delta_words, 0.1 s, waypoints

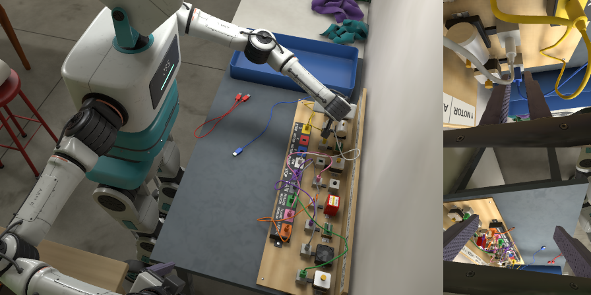R -58 903 291, 33 82 47, -82 0 57, 128. L 396 1055 973, 19 71 68, -96 0 27, 24. Base. Camera 1124, 0 80 60, 100 -1 0

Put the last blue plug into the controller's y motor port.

R right 0 open 1 L left 4 up 22 near 13 tipaway 0 B500500500
